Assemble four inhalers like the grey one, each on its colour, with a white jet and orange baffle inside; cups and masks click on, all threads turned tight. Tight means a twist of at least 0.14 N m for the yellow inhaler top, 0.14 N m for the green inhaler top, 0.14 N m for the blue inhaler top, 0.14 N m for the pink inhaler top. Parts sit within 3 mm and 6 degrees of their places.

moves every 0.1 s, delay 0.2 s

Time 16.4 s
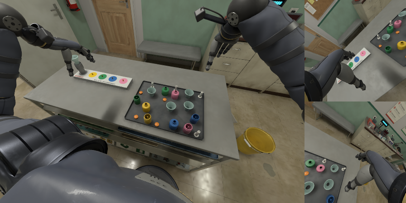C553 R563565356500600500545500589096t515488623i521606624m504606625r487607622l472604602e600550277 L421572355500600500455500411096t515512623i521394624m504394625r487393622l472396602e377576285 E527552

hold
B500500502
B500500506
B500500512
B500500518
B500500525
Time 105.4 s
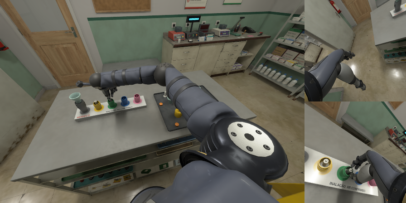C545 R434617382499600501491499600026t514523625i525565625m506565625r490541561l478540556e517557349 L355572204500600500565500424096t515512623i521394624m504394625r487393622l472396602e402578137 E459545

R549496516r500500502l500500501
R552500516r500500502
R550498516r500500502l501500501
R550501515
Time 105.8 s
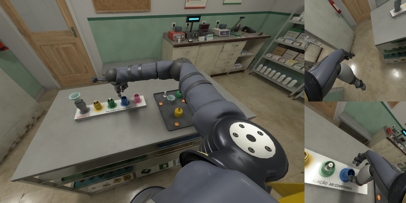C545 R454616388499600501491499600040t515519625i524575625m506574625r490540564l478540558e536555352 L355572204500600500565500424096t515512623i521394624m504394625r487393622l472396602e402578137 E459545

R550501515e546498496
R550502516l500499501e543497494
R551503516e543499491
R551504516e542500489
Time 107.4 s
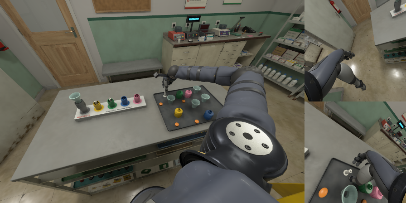C545 R526625410500600500491500600040t515519625i524575625m506574625r490540566l478539559e589557335 L355573204500600500565500424096t515512623i521394624m504394625r487393622l472396602e402578137 E459545

hold
hold
hold
R500507500t500506500i500495500m500495500
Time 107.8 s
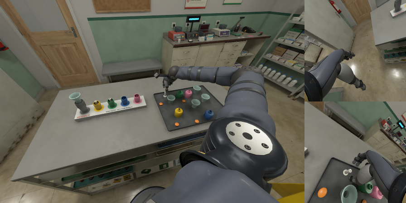C545 R526625410500600500491500600040t515519625i524575625m506574625r490540566l478539559e589557335 L355573204500600500565500424096t515512623i521394624m504394625r487393622l472396602e402578137 E459545

R501513501
R501515501i500495500m500495500
R501514500t500505500i500495500m500495500
R500511500t500504500i500495500m500495500
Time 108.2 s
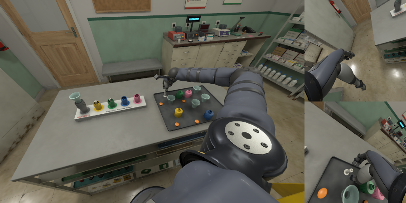C545 R527630411500600500491500600030t515525625i524570625m506569625r490540566l478539559e588557336 L355573204500600500565500424096t515512623i521394624m504394625r487393622l472396602e402578137 E459545

R500508500t500505500i500495500m500495500
R500504500t500505500i500495500m501495500
Rt500505500i500495500m501495500
R500500500t500505500i500495500m500495500
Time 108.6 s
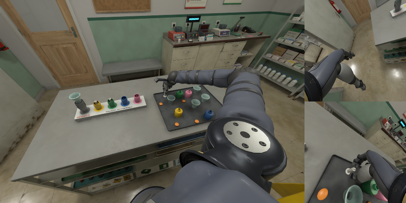C545 R527633411500600500491500600019t515530625i524564625m506564625r490540566l478539559e587558337 L355573204500600500565500424096t515512623i521394624m504394625r487393622l472396602e402578137 E459545

Rt500505500i500495500m500495500
Rt500505500i500495500m500495500
Rt500505500i500494500m500495500
Rt500502499i500498499m500499499
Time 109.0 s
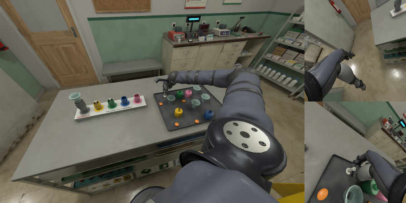C545 R527634411500600500491500600009t515535625i524559626m507558626r490540566l478539559e587558337 L355573204500600500565500424096t515512623i521394624m504394625r487393622l472396602e402578137 E459545

Rt500506498i499498499m500498499r500501498l501500499
R498499499499499500500r500500497l501500498
R491491497t500508498i499497499m500496499e498495502
R481481494500499500500i500496499r500500497l500500498
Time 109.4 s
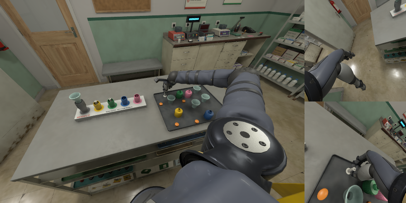C545 R526633410500600500491500600007t515535625i524558626m507557626r490540565l479539558e587558337 L355573204500600500565500424096t515512623i521394624m504394625r487393622l472396602e402578137 E459545

R470476490500498500500
R461476487500497500500t501506498r500501498l500501498
R456478485500497500500
R454480485500497500500
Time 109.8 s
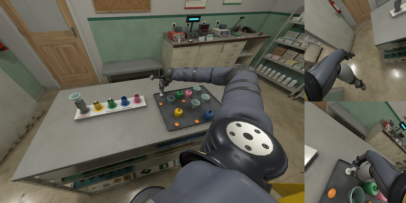C545 R514625407500600500488500599007t515536625i524557626m507557626r490540562l479540556e584557339 L355573204500600500565500424096t515512623i521394624m504394625r487393622l472396602e402578137 E459545

R453481484500497500500e474495514
R453482484500497500500e472493514
R453484484500497500500e469494514
R453486484500497500500e467495512
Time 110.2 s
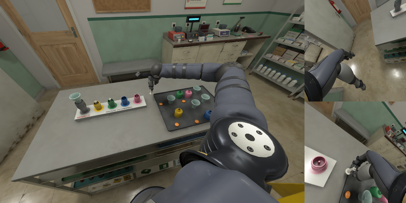C545 R495617400500600500483500599007t516535625i524557626m507557626r490541561l479540555e573555345 L355573204500600500565500424096t515512623i521394624m504394625r487393622l472396602e402578137 E459545

R452487484500497500500
R452488484500497500500
R452490483499497500500
R452493483500497500500
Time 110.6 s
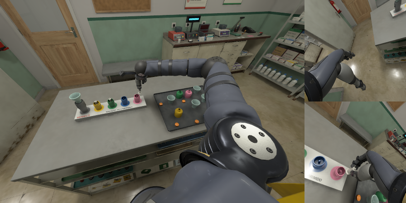C545 R474611393500600500479500598007t516535625i524557626m507557626r490541561l479540555e558553350 L355573204500600500565500424096t515512623i521394624m504394625r487393622l472396602e402578137 E459545

R455499485500497500500e461498504
R462505487500497500500e466498502
R476508492
R489510496
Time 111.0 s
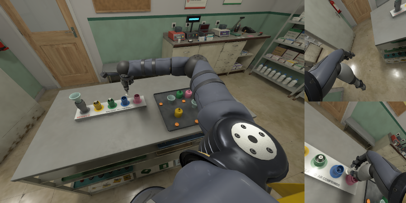C545 R455610387500600500475500597007t516535625i524557626m507557626r490541561l479540555e542552352 L355573204500600500565500424096t515512623i521394624m504394625r487393622l472396602e402578137 E459545

R497507499500500501500
R499504500
R499501500
hold
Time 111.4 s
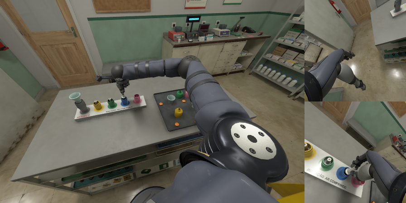C545 R452613386500600500474500597007t516535625i524557626m507557626r490541561l479540555e539553352 L355572204500600500565500424096t515512623i521394624m504394625r487393622l472396602e402578137 E459545

hold
hold
hold
hold
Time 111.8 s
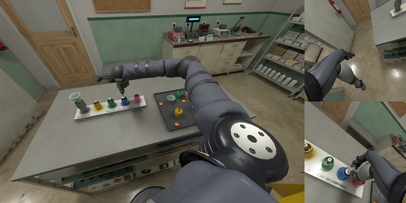C545 R452613386500600500474500597007t516535625i524557626m507557626r490541561l479540555e539554352 L355573204500600500565500424096t515512623i521394624m504394625r487393622l472396602e402578137 E459545

R500501499504500498500
R500502497506500497500
R500503497505500498500
R500504499
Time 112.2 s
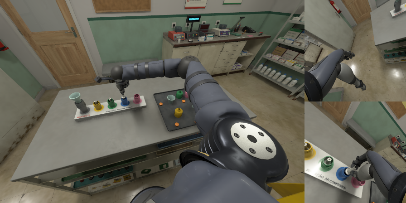C545 R452613385502600505474496596007t516535625i524557626m507557626r490541561l479540555e538554352 L355573204500600500565500424096t515512623i521394624m504394625r487393622l472396602e402578137 E459545

R500508500
R500511501
R500514501
R500514500
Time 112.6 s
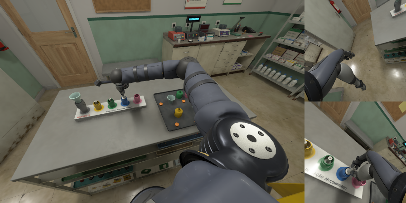C545 R452616385502600506474495596007t516535625i524557626m507557626r490541561l479540555e537555352 L355573204500600500565500424096t515512623i521394624m504394625r487393622l472396602e402578137 E459545

R500513499
R501510499
R500506500
R500503500
